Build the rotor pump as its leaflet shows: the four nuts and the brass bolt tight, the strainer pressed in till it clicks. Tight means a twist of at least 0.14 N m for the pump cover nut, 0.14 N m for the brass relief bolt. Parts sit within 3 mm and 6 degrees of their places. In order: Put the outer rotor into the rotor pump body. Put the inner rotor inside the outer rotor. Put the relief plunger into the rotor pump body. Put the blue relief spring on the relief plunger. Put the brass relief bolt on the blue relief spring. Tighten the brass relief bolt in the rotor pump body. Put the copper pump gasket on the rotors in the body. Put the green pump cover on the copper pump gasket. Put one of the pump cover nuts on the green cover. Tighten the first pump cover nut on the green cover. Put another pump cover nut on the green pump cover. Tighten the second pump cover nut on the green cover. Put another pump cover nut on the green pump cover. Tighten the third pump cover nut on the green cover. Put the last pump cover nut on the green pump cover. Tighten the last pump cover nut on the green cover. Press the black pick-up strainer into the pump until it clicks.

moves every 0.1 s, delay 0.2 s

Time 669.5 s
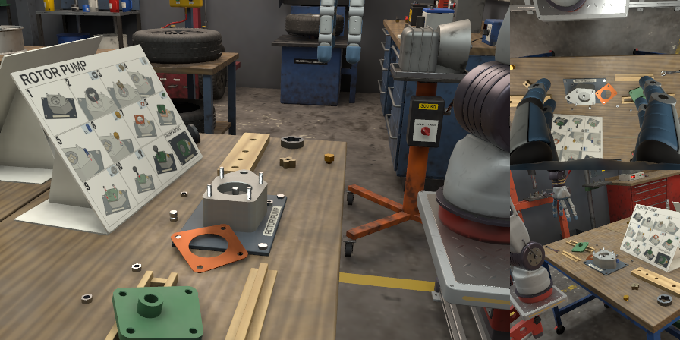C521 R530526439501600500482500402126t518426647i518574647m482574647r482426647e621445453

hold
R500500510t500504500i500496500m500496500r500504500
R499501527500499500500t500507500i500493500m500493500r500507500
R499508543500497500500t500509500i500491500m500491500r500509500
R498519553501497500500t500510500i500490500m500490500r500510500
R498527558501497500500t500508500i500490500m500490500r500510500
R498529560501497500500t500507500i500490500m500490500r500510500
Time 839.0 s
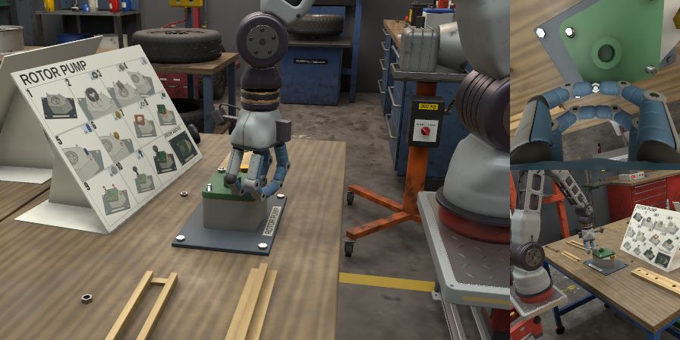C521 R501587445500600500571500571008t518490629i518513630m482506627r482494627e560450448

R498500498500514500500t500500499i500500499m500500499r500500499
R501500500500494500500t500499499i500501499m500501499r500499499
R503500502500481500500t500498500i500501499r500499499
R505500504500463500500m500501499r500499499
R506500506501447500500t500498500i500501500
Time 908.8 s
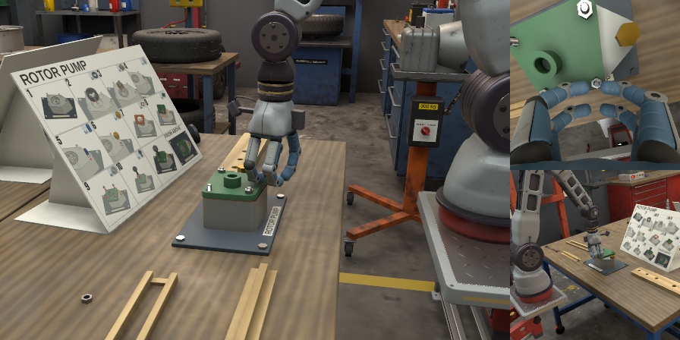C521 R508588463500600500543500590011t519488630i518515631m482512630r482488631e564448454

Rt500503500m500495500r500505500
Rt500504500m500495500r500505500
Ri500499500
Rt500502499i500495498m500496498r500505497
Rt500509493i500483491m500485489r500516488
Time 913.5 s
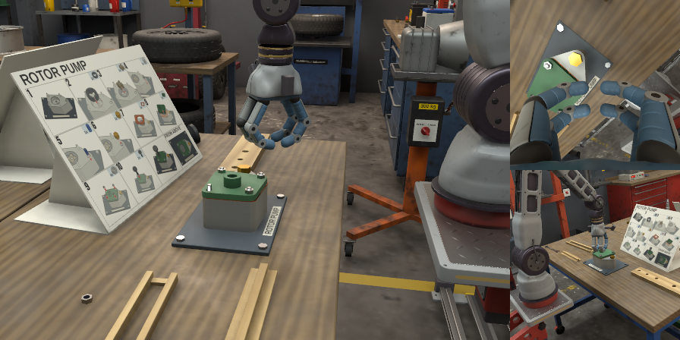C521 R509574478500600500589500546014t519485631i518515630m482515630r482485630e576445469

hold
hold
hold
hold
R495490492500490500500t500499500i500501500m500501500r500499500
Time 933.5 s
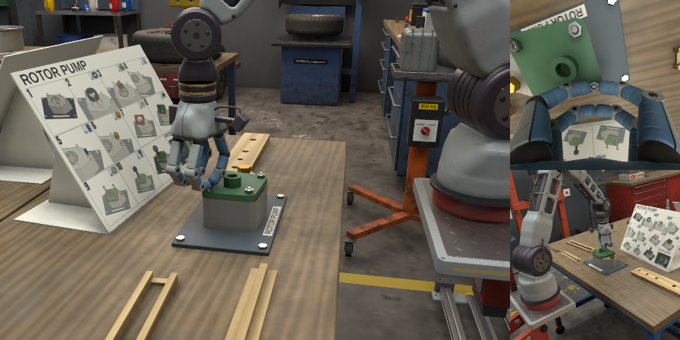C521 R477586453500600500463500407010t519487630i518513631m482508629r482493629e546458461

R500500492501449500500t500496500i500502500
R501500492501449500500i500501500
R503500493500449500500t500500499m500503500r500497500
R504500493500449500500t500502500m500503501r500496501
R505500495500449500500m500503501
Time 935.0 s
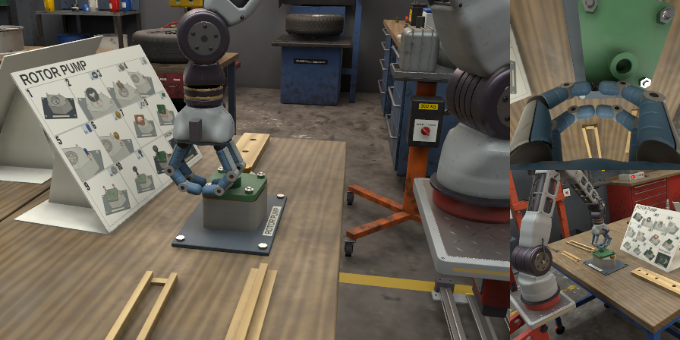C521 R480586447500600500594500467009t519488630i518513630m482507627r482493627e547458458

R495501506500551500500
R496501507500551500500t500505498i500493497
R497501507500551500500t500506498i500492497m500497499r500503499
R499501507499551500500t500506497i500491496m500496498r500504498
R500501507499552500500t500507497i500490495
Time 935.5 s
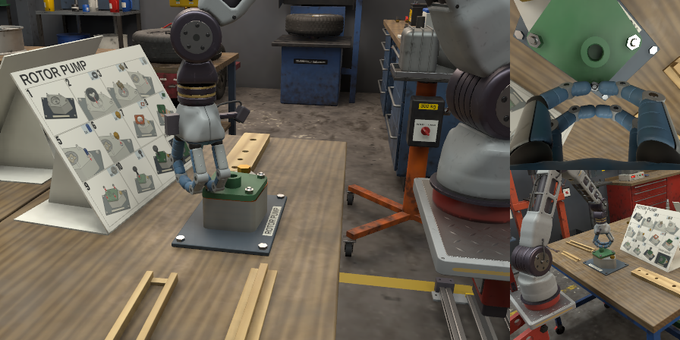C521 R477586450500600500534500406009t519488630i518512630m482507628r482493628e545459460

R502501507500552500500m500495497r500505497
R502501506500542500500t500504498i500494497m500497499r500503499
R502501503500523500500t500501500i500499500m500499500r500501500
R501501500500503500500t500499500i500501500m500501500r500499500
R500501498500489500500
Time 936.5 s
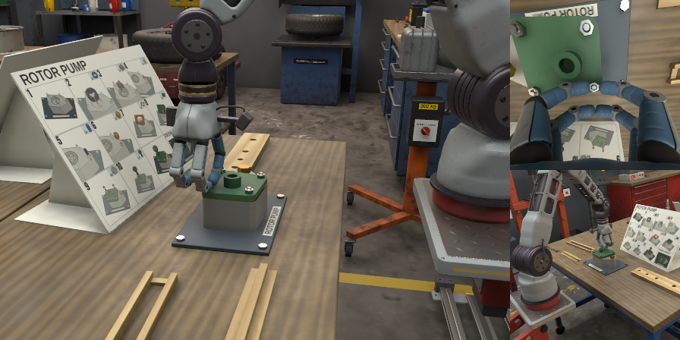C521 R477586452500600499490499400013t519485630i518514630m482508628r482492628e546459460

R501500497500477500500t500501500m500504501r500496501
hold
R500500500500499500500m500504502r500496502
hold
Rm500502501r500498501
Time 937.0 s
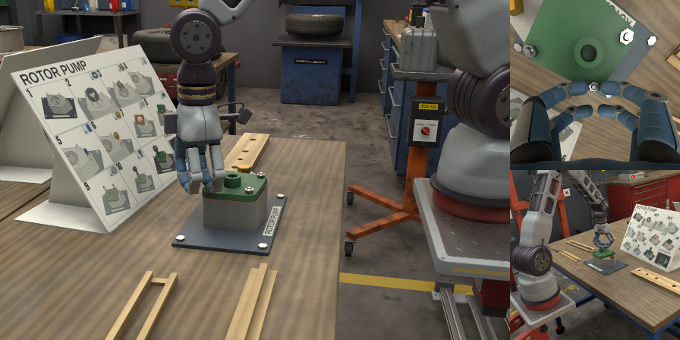C521 R477586450500600500537500407014t519485630i518515630m482513629r482487629e546459460

R501500498500491500500
R502500496501472500500
R504499494501457500500
R505500494501450500500
R506500495500449500500
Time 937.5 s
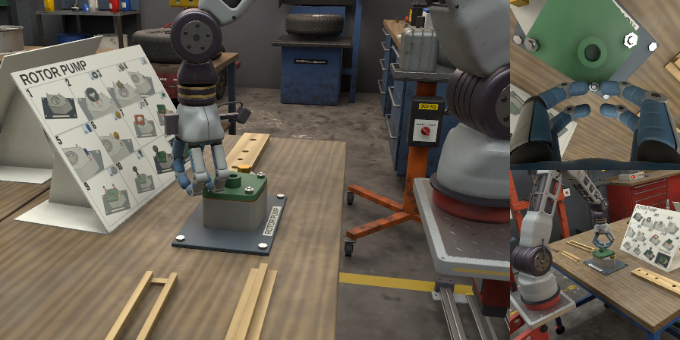C521 R477586449500600500559500419014t519485630i518515630m482515630r482485630e546459459

R507500496500449500500
R506500498500458500500t500504500i500497500m500497500r500503500
R503501499500476500500t500505500i500495500m500495500r500504500
R500501500500496500500t500501499i500499499m500499499r500501499
R498500500500511500500t500501499i500495498m500497498r500503498
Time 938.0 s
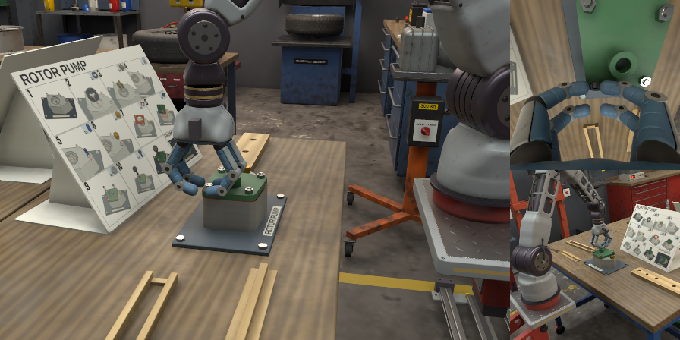C521 R480586447500600500599500489010t519488630i518514630m482512630r482487630e548458458

R496501501500524500500t500503498i500494497m500496498r500504498
R494501503500538500500
R494501504499547500500
R494501505499551500500i500494497r500502499
R495501506499551500500t500504498i500493497m500498499r500502499
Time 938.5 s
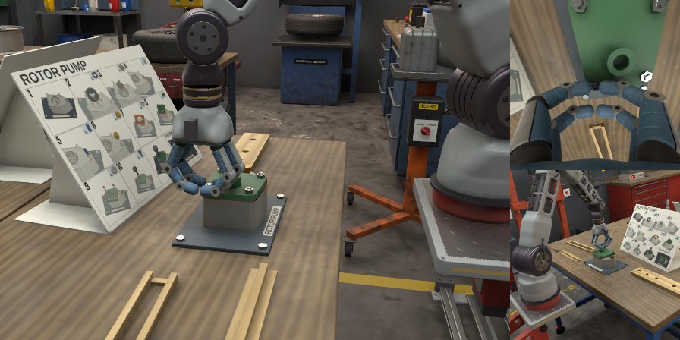C521 R479586447500600500588500452009t519488630i518513630m482508628r482491628e547458459

R496501507500551500500t500505498i500492497r500503499
R498501507500551500500i500492496m500497498
R499501508500551500500t500506497i500491495m500497498r500503498
R501501508499551500500t499507496i500490495m500496498r500503498
R502501507499552500500m500496498r500504498
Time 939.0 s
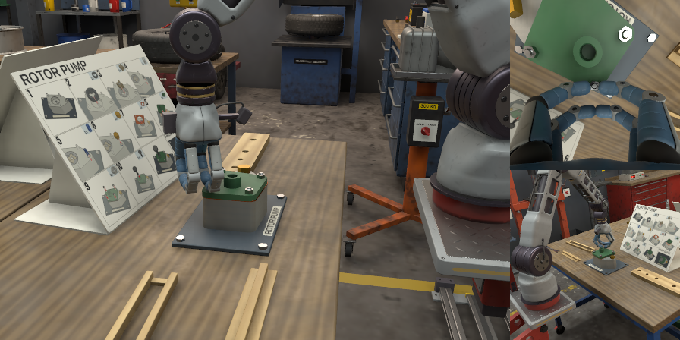C521 R476586451500600500508500400009t519487630i518513630m482507627r482493627e545459460

R503501506499543500500t500504498i500494497m500498499r500502499
R502501503500523500500t500501500i500499500m500501500r500501500
R501501500500503500500t501500500i500501500r500499500
R500500497500489500500t500499500m500501500
R499500496500477500500t500499500i500502500m500501500r500498500
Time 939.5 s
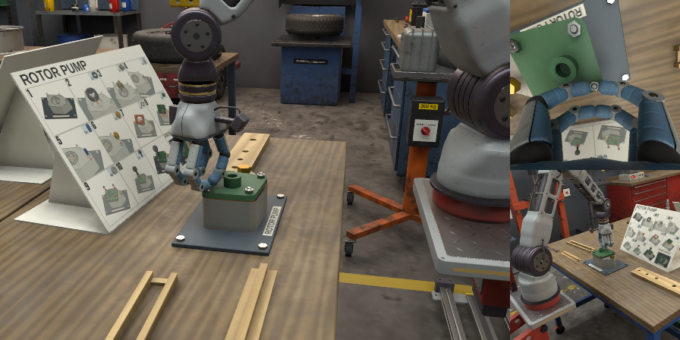C521 R477586453500600500454500411010t518487630i518513630m482508628r482493627e546459461

R499500494501463500500t500498500i500502500m500502500r500498500
R499501493501453500500t500498500r500498500
R500500492500449500500m500503500r500497500
R501500492500449500500t501500500m500504502r500496502
R503500492500449501500t500501500m500504502r500496502
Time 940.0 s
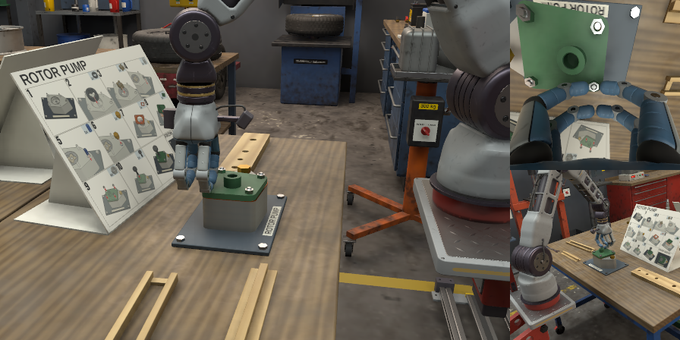C521 R477587451500600500508500400014t518484630i518515630m482509628r482491627e545459460

R505500493501449501500m500503502r500496502
R506500495501449500500m500502501
R506500495501449500500m500502501r500498501
R506500497500448500500
R506500498500457500500t500504500i500497500m500498501r500502501
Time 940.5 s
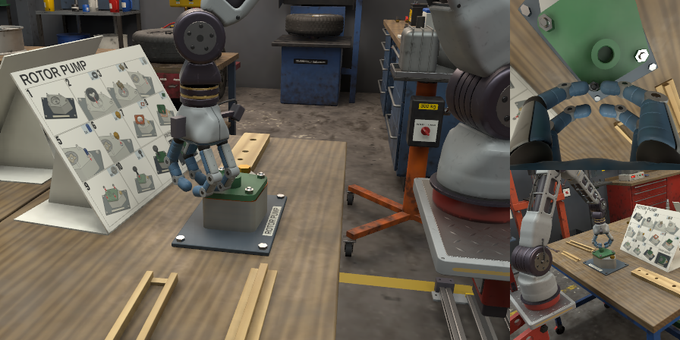C521 R479587447500600500588500452014t518485630i518515630m482514630r482485630e547458458

R504501499500477500500t500505500i500495500m500496500r500504500
R501501499500497500500i500501500m500496500r500505500
R498501500500511500500t500502498i500495497m500496497r500504497
R496501501500524500500r500502498
R495500502500538500500t500503498i500493498m500497498r500503498
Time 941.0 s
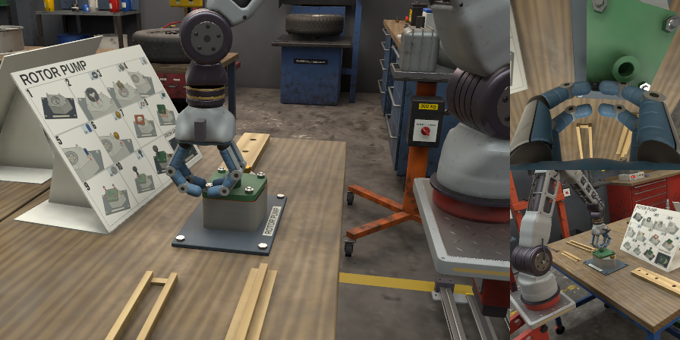C521 R480587447500600500599500483010t518488631i518514630m482511630r482490630e548458458

R494500504499547500500
R494501505499550500500t500504499m500498500
R495501506499551500500i500496498
R496502507499552500500
R497502507499552500500
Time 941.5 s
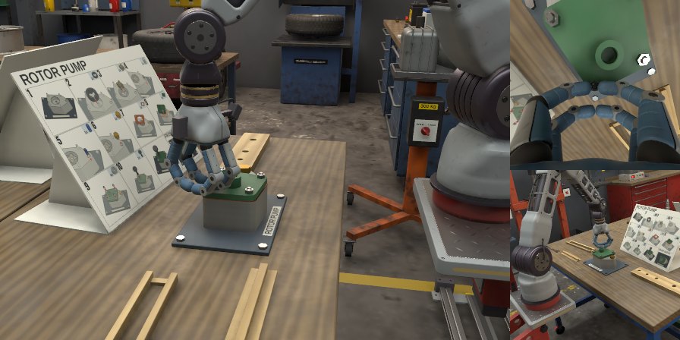C521 R477586449500600500558500419008t518488630i518512630m482507628r482492628e546458459

R499502507499551500500
R500502507499551500500
R502502507500551500500
R502502506500542500500t500502499i500498499
R502502503500523500500t500501500i500499500
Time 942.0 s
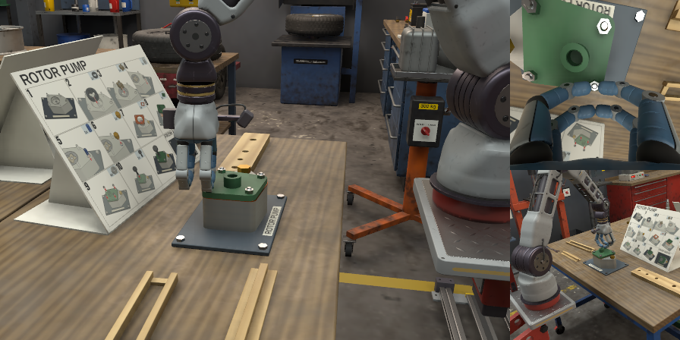C521 R477586453500600500472500404008t518488630i518512630m482507628r482492628e546459461

R501501500500504500500t500499500i500501500m500501500r500499500
R500501497500490500500
R499501496500477500500t500498500i500502500m500502500r500498500
R498501494500463500500i500502500m500502500r500498500
R499501493500453500500t500498500m500502500r500498500
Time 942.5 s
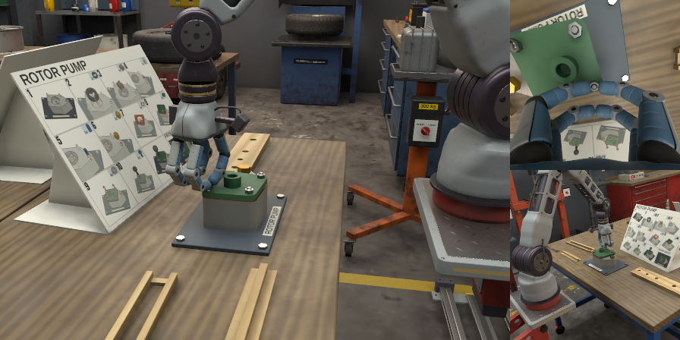C521 R477586453500600500462500407010t518487630i518513630m482508628r482492628e546459461

R500500492500449501500
R502500492501449501500t500499500
R503500492501449500500m500503501r500498501
R504500493501449500500t500500501i500500501m500504502r500497502
R505500495500449500500i500501501r500497502
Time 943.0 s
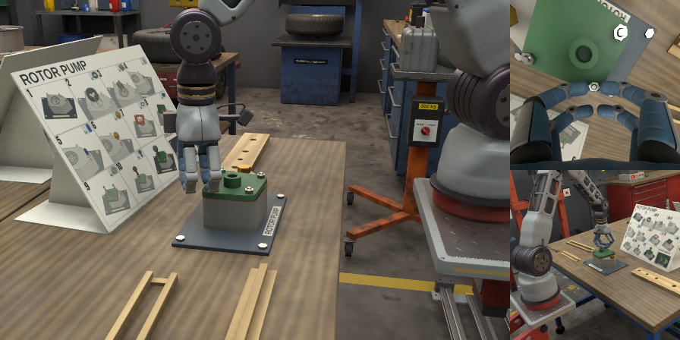C521 R477587449500600500551500414014t518485630i518514630m482511628r482489628e546459459

R505499496500458500500r500497501
R502500498500477500500m500502501r500498501
R501500499500492500500
hold
hold
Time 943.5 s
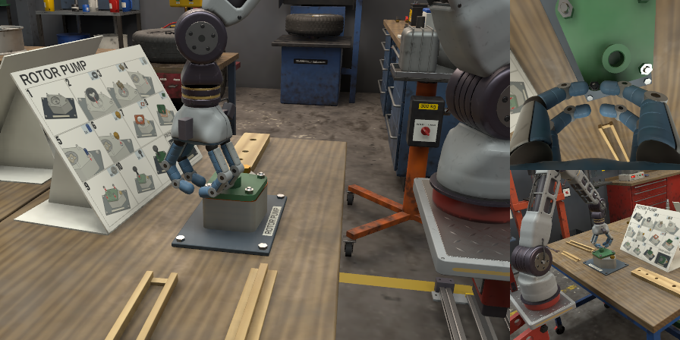C521 R479586447500600500589500455014t518485631i518515631m482514630r482486630e547458459

R503500499500481500500
R505500498501464500500t500502500i500498500m500498500r500501500
R504501499501470500500t500505500i500495500m500495500r500505500
R502501500500489500500t500505498i500493497m500494497r500506497
R499501501500506500500t500509494i500486491m500487491r500514491
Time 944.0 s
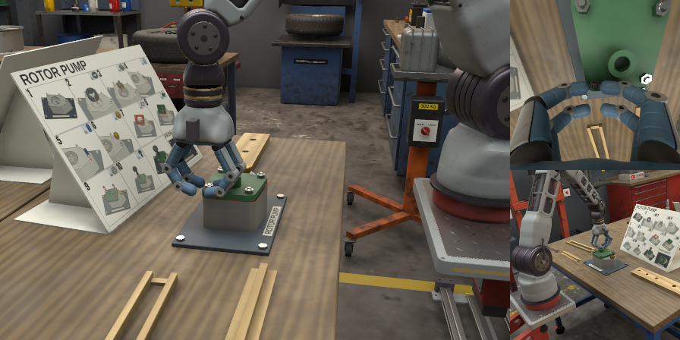C521 R480587447500600500599500485012t518486631i518514631m482514631r482486630e548458458

R497500501500518500500t500513490i500479485m500481486r500519486
R495500502500532500500t500512491i500480487m500486491r500514491
R494500503499544500500t500514492i500479487m500486493r500513493
R494500504499550500500t500512493i500481489m500489495r500511495
R494501505499551500500t500510494i500483491m500491496r500509496
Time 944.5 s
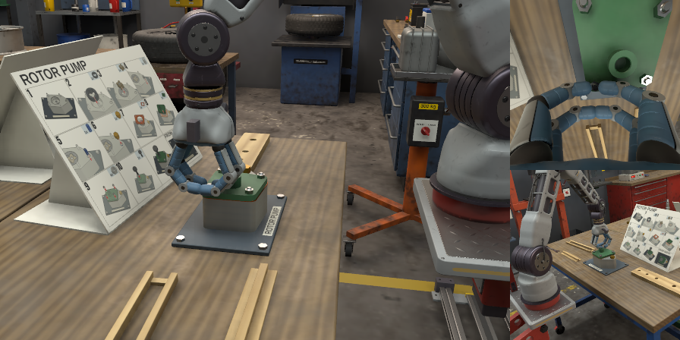C521 R479587447500600500591500458008t519489630i518512630m482506626r482495626e547458458

R496501506500551500500t500509495i500486492m500494497r500506497
R497501507500552500500t500507496i500489494m500496498r500504498
R498501508499552500500t500505497i500492496m500498499r500501500
R500501508499551500500t500504497i500494496m500500499r500500501
R501501507500551500500t500504498i500495497m500501500r500499500
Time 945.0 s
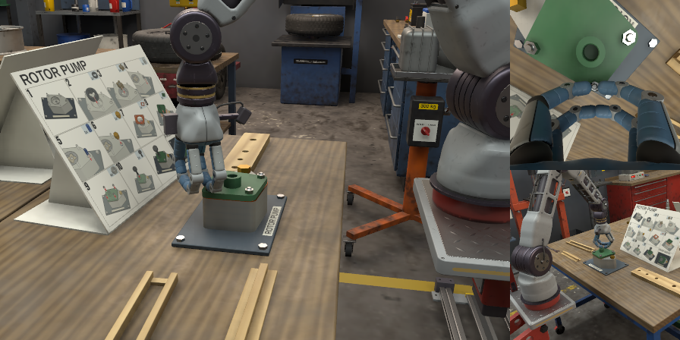C521 R477587450500600500523500403007t519488631i518512630m482506628r482494627e545459460

R502501507500548500500t500503499i500496498
R502501504500531500500t500501500i500499500m500499500
R501501501500511500500t500501500i500501501m500499500
R500500498500494500500t500499500m500499500
R499500497500482500500i500502500m500501500r500499500
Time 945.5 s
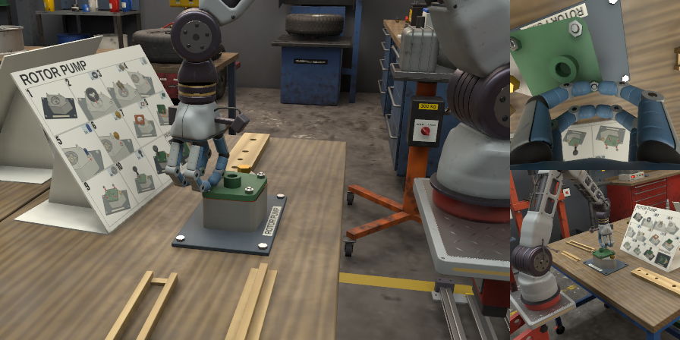C521 R477587453500600500453500412008t519487631i518512630m482507628r482493628e545459461

R499500495500468500500t500499500i500502500
R499501493500456500500t500497500i500503500m500503500r500497500
R500500492500450501500i500502500m500503500
R501500492500449501500t500497499
R503500492501449500500t500500499m500502500r500498500
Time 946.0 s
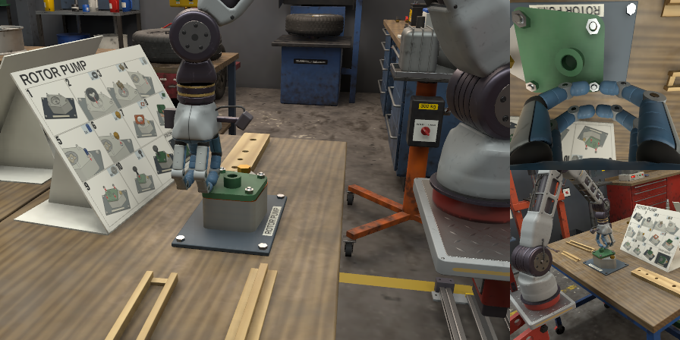C521 R477587451500600500501500400014t519485631i518514631m482509628r482491628e545459460

R503500493501449500500t500501500m500503501r500497501
R505500494501449500500m500503502r500496502
R506500495500449500500t500501500m500503502r500497502
R506500496500449500500t500501500
R506500497500452500500t500503500i500498500m500499501r500500501
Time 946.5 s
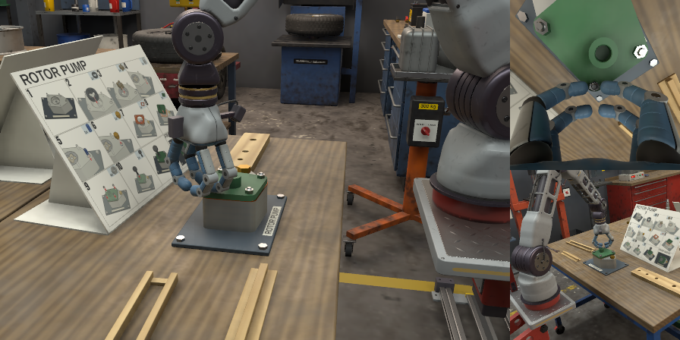C521 R479587447500600500584500446015t519484631i518515631m482513630r482486629e547458458

R505501499501468500500t500505500i500495500m500496500r500504501
R502501500500488500500t500504498i500493497m500494497r500506498
R499501500500506500500t500508494i500486491m500486491r500514491
R497501501500519500500t500513490i500479484m500481485r500519485
R495500502500533500500t500513491i500479485m500485490r500515489
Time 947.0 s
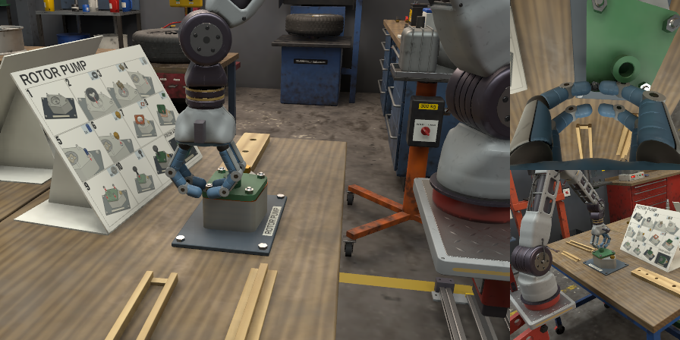C521 R481587447500600500599500488009t519488630i518513630m482509629r482490629e547458458

R494500503499544500500t500514492i500479487m500486493r500514493
R494500504499550500500t499513493i500480488m500488494r500512494
R494500505499551500500t499512493i500483490m500490495r500511494
R495501506500551500500t500510494i500485491m500492495r500508495
R496501507500551500500t500508495i500488493m500495497r500506496
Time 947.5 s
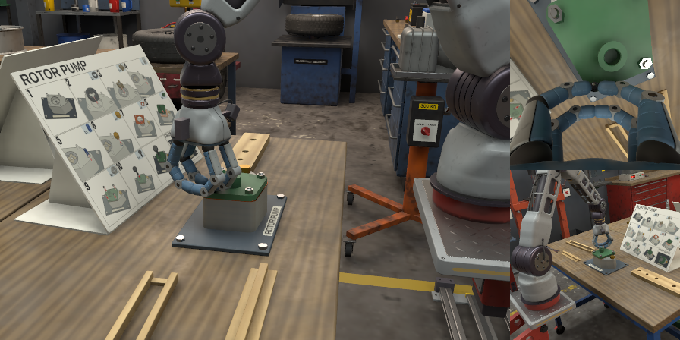C521 R478587448500600500570500429008t518488630i518512630m482505627r482494627e546459459

R498501508500551500500t500506497i500490495m500497499r500504498
R500501508499551500500i500492496m500498499r500502499
R501501507499551500500t500505497i500493496m500499499
R502501507499548500500t500504498i500495497m500499499r500501499
R502501504500532500500t500501500i500498500m500499500r500501500
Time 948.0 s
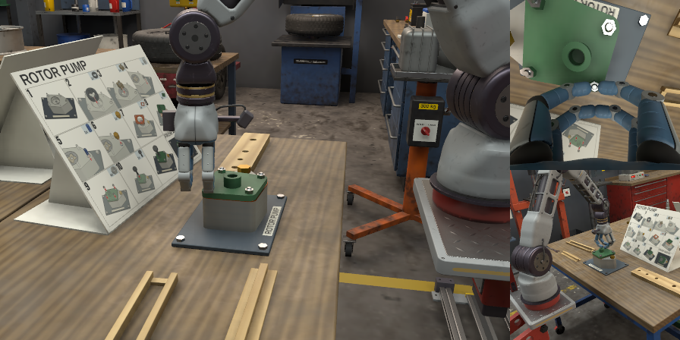C521 R477587452500600500488500401008t518488630i518512630m482506627r482493628e545459461

R501500501500512500500t500499500i500501500m500499500r500501500
R500500498500494500500m500500499r500499500
R499501497500482500500t500499500i500502500m500501500
R499501495501467501500t500499500i500502500r500499500
R499500493501456501500t500497500i500503500m500503500r500497500
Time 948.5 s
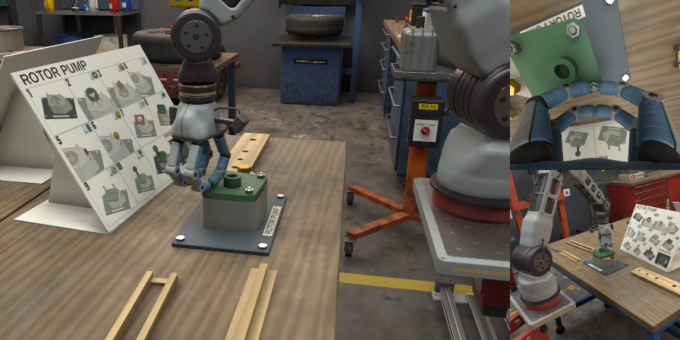C521 R477587453501600500463500407010t518487630i518513630m482507628r482492628e545459461

R500499492501450500500i500502500m500502500
R500500492500449500500t500498500i500501500
R502500493500449500500t500501500m500503501r500497501
R504500493500449500500m500504502r500497501
R505500494501449500500m500505502r500497502
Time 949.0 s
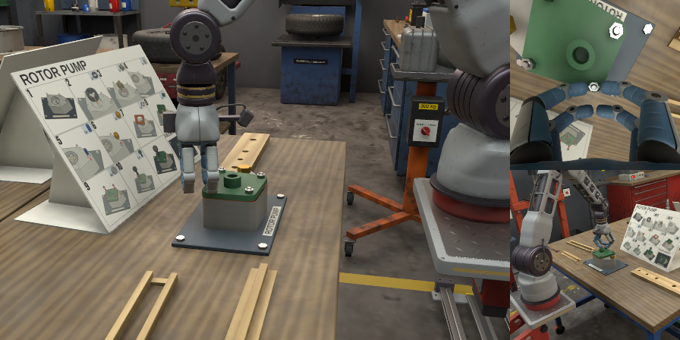C521 R477587450500600500536500407015t518484630i518515630m482509628r482489628e546459459

R506500495501449500500
R506500496501449500500m500502501r500498501
R506500497500452500500
R505501498500469500500
R502500500500487500500
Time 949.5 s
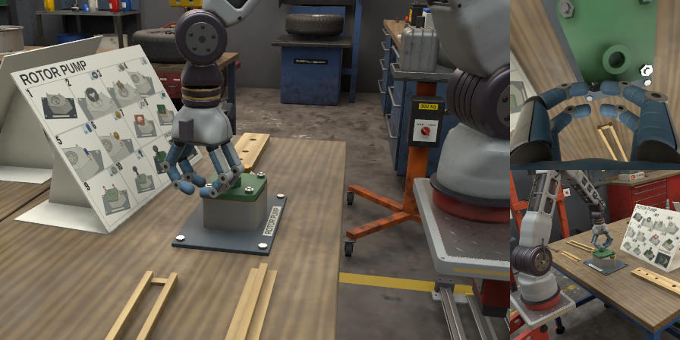C521 R480587447500600500596500470014t518485630i518515630m482514630r482486630e547458458

R500500500
hold
Rt500502500i500499500m500499500r500501500
Rt500505500i500495500m500496500r500505500
R500501500500502500500
R499501500500509500500t500500499i500498499m500498499r500502499
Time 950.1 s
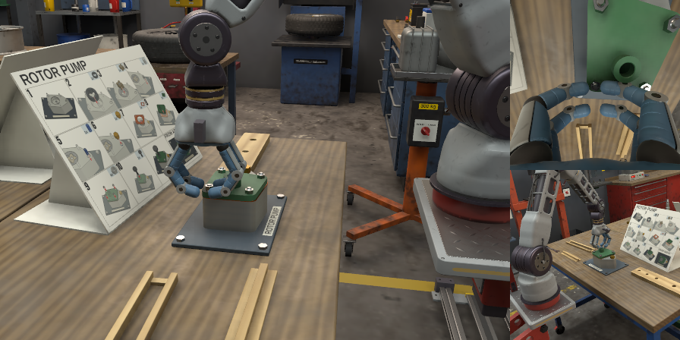C521 R480587447500600500599500489011t518487630i518514631m482513630r482487630e548458458

R498501501500518500500t500505496i500489493m500491494r500509494
R495501502499532500500t500511492i500482488m500484489r500516489
R494501503499544500500t500513492i500480487m500484489r500516489
R494501504499550500500t501514492i500479487m500486492r500513492
R495501505500551500500t501513493i500481489m500488494r500512494
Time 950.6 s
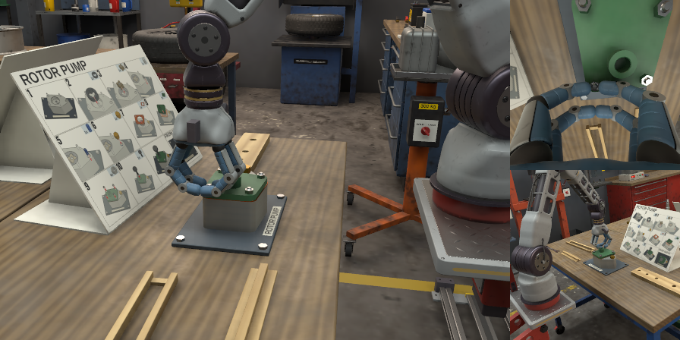C521 R479587447500600500591500458009t518488630i518513630m482506626r482494626e546458459

R496501506500551500500t500512493i500482490m500490495r500510495
R497501507499551500500t500511494i500486492m500492496r500509495
R498501508499551500500t500509495i500488494m500494497r500506497
R500501508499552500500t500508496i500490495m500496498r500504498
R501501507500552500500t500506496i500492496m500498499r500502498
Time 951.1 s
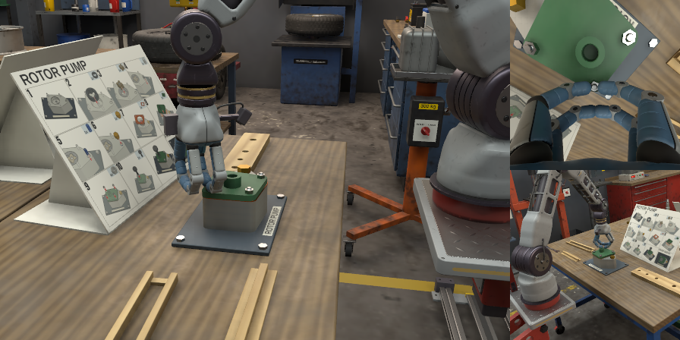C521 R477587450500600500524500403007t519488630i518512630m482505627r482494627e545459460

R503501506500548500500t500504497i500495497m500499499r500502499
R502501504500531500500t500502499i500498499m500499500r500501500
R501501501500511500500t500501500i500501500m500499500r500501500
R500501499500494500500t500499500m500500499r500500499
R499501497500482500500i500502500m500500499r500499499
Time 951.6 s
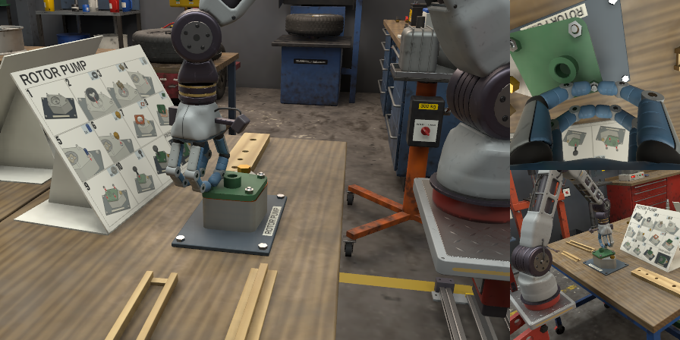C521 R477587453500600500453500412008t519488630i518512630m482507628r482493628e545459461

R499501495500468500500t500499500m500501499
R499500493500456501500t500497500i500504500m500503500r500497500
R499500492500450501500t500496500i500503500
R500500492501449500500i500501500
R502500492501449500500t500500501m500503501r500497501
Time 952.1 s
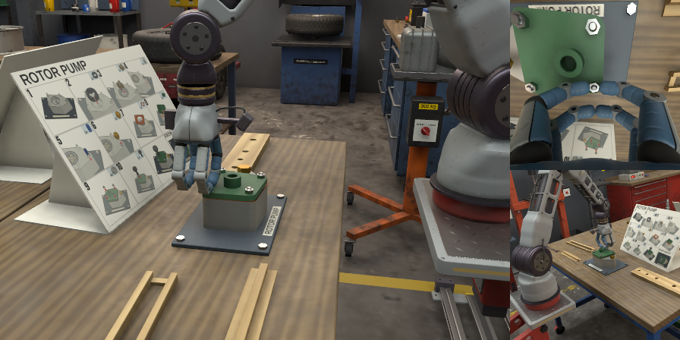C521 R477587451500600500510500400015t519484630i518515630m482509627r482491628e545459460

R504499493500449500500t500502500i500499501m500504502r500496502
R505500494500449500500m500504502
R506500495501449500500m500503502r500497502
R507500496501449500500
R507500497500452500500t500503500i500498500m500499501r500501501
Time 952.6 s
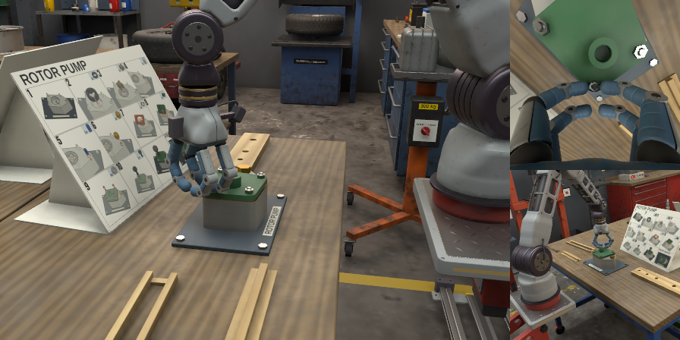C521 R478587448500600500579500439014t519485631i518515631m482513629r482487630e546458458

R505501498500468500500r500502500
R502501500500488500500t500505498i500493497m500494497r500507497
R499501501500506500500t500509494i500485491m500486491r500514491
R497500501500519500500t500514490i500478484m500479485r500521485
R495500502500533500500i500478484m500484489r500516489
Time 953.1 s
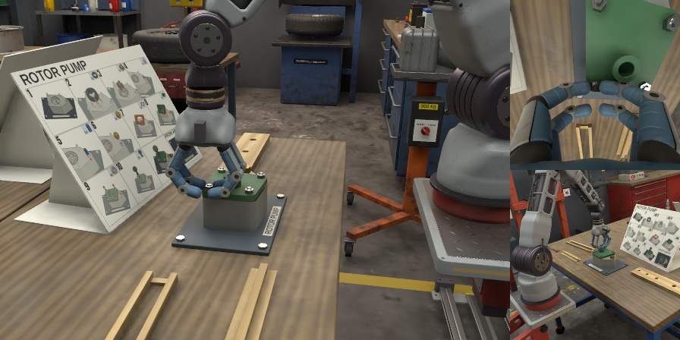C521 R481587447500600500599500488009t519488630i518513630m482510629r482490629e547458458

R494500503499544500500t500515491i500478485m500486492r500514492
R494500504499550500500t499513492i500480487m500487493r500513493
R494500505500551500500t499512493i500482489m500489495r500511494
R496501506500551500500t500510494i500485491m500492496r500508495
R497501507499551500500t500509495i500487493m500494497r500506497
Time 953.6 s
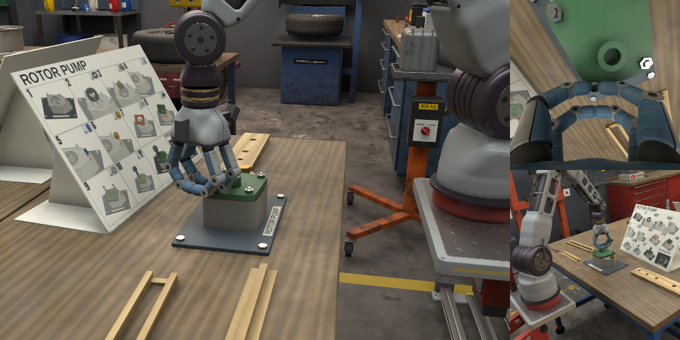C521 R478587448500600500570500428008t518488630i518512630m482505627r482494627e546459459

R498501508499551500500t500507496i500489494m500496498r500504498
R500501508499552500500t500506497i500491496m500498499r500503499
R501501507500552500500i500492496m500499499r500502499
R502501506500548500500t500504498i500494497m500499500r500501499
R502501504500531500500t500501499i500498499r500501500
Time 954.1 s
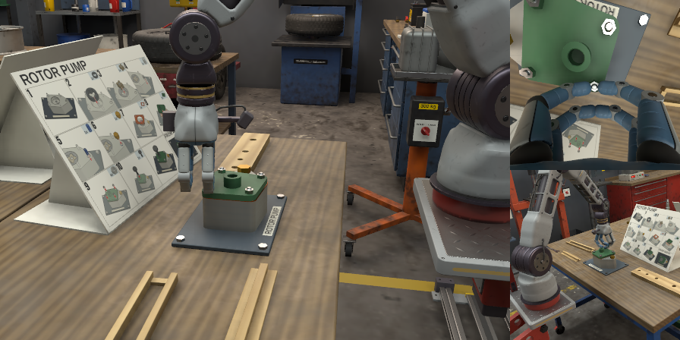C521 R477587452500600500487500401007t518488630i518512630m482506627r482494628e545459461

R501501501500511500500t500500499i500501500m500499500r500500499
R500501499500494500500t500499500m500500499r500499500
R499500497500482500500i500502500
R499500495500468500500t500499500m500501499
R499500493500456500500t500497500i500503500m500503500r500498500
